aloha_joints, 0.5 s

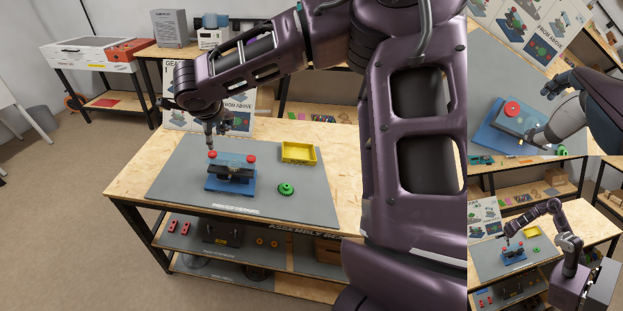R joints 137 27 -134 108 89 -75 112, 515 -154 196, 0 0 -100, 74 -67 0, 54, tips 13 6 105, 20 71 105, 5 73 105, -9 33 55, -18 33 51. Torso joints 604. Base. Head -24 42. Camera 128 -36 492, 68 -30 -67, -40 -92 0
[2.392, 0.474, -2.341, 1.884, 1.556, -1.308, 1.947, 0.67, 0.013, 0.006, 0.105, 0.020, 0.071, 0.105, 0.005, 0.073, 0.105, -0.009, 0.033, 0.055, -0.018, 0.033, 0.051, 0.604, 0.000, 0.000, 0.000, -0.413, 0.729]

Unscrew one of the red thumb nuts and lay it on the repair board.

[2.286, 0.350, -2.379, 1.734, 1.601, -1.335, 2.101, 0.47, 0.013, 0.009, 0.104, 0.020, 0.070, 0.105, 0.005, 0.070, 0.105, -0.009, 0.034, 0.056, -0.017, 0.033, 0.050, 0.603, 0.000, 0.000, 0.000, -0.411, 0.730]
